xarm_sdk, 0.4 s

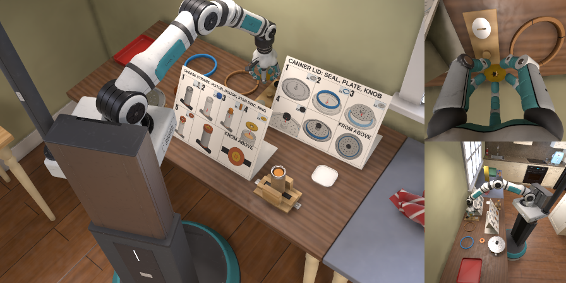R 660 -302 121, 5 1 -100, 99 10 5, 41, tips 0 -28 146, 26 -9 146, 17 23 146, -17 23 146, -27 -9 146. Base. Camera -732 -573 1483, 58 23 -78, 26 -96 -9
arm.set_servo_cartesian([659.8, -301.7, 120.7, 177.0, 0.0, 95.9])
arm.set_gripper_position(220)
arm.move_thumb(0.0, -27.7, 146.5)
arm.move_index(26.0, -8.6, 146.3)
arm.move_middle(16.9, 23.0, 145.8)
arm.move_ring(-17.2, 23.4, 146.4)
arm.move_little(-27.2, -8.9, 146.3)
base.move(0.0, 0.0, 0.0)

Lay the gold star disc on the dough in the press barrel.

arm.set_servo_cartesian([641.5, -272.8, 205.7, 165.4, -0.9, 95.4])
arm.set_gripper_position(139)
arm.move_thumb(0.0, -25.8, 145.7)
arm.move_index(22.7, -7.5, 144.9)
arm.move_middle(15.3, 20.7, 144.6)
arm.move_ring(-15.0, 21.2, 145.3)
arm.move_little(-23.9, -7.9, 144.5)
